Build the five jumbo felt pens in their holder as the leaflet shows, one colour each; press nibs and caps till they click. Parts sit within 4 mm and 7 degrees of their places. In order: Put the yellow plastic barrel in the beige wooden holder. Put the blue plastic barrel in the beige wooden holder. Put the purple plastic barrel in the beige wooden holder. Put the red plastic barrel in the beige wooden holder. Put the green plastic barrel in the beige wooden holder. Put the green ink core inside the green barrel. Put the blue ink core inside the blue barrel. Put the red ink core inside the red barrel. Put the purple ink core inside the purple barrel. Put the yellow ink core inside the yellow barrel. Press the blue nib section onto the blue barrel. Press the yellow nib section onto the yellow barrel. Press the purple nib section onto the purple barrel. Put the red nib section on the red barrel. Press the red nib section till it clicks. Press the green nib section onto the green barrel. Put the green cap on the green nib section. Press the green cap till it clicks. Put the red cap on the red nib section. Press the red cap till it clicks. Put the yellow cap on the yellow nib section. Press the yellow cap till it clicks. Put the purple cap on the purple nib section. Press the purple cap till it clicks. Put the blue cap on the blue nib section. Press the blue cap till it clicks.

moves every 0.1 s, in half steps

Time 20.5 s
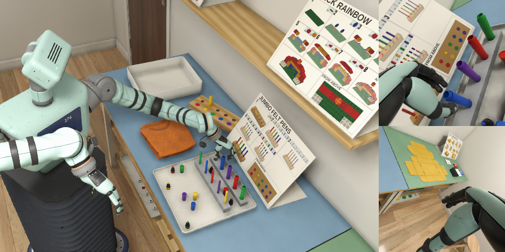C543 R453718407500600500581500442081t513490603i518589604m503590605e364670392 L552796525500600500400500508031t512483604i517439606m503439606e476771576

L497516499
hold
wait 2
Lt500495501i501503501m500503501
hold
Lt501495500
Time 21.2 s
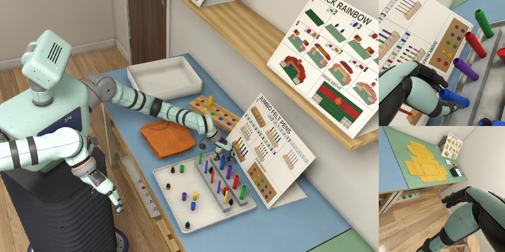C543 R453718407500600500581500442081t513490603i518589604m503590605e364670392 L551797525500600500400500508027t512480605i518440607m503441606e475772576

Lt501493500i500504500m500503501
Lt501493500i500504500m500504500
Lt501494500i500505500m500504500
Li500505499m500505499
Li500506499m500505499
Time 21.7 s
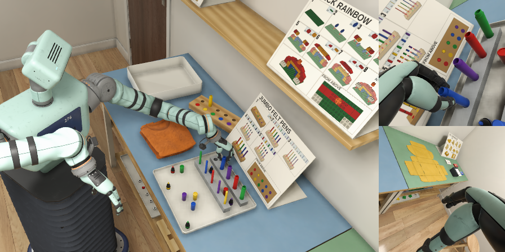C543 R453718407500600500581500442081t513490603i518589604m503590605e364670392 L551797525500600500400500508015t514473605i518445607m503446607e475772576

Lt499500500i499506499m500505499
Lt499502500i499506498
Lt499503499
Lt499502500m500502499
Lt499498499i500503499m500501499
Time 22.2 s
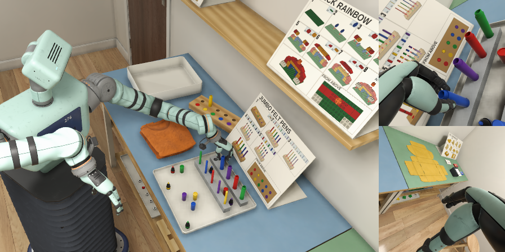C543 R453718407500600500581500442081t513490603i518589604m503590605e364670392 L551797525500600500400500508014t512477605i518450605m503451606e475772576

L498486501t500492499i500503500
L498474501
L498462501
L496456500t501493498
L497460499t502490497m501501500
